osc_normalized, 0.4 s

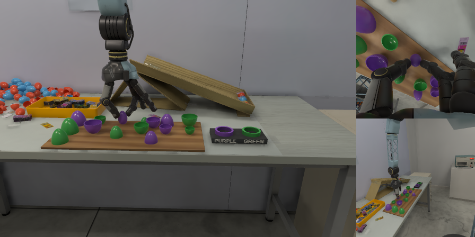R 678 -40 58, 0 0 -100, 63 -77 0, 21, tips 0 -23 176, 30 95 176, 0 21 178, -30 108 171. Camera -148 -324 355, 93 10 -35, 11 -99 1

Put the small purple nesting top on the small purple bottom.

[-0.170, -0.459, 0.219, 0.004, -0.003, -0.498, 0.93, 0.000, -0.017, 0.002, 0.000, 0.000, 0.000, 0.000, 0.016, 0.008, 0.000, 0.000, 0.000]
